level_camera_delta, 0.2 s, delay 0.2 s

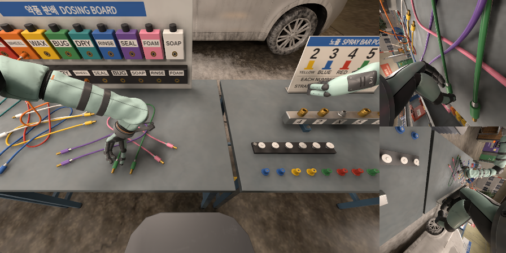R 347 252 319, 1 60 80, -95 27 -19, 0, tips 15 31 90, 16 48 92, 5 37 63. L -262 472 194, -8 67 -73, 91 -25 -33, 25, tips 13 -11 104, 15 -48 92, 3 -49 105. Base. Head 0 45. Camera 1327, 0 81 58, 100 0 0

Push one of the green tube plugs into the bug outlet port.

R500500500t500500500i500500500m500500500 L499506498500500500499t500500500i500500500m500500500 B500500500
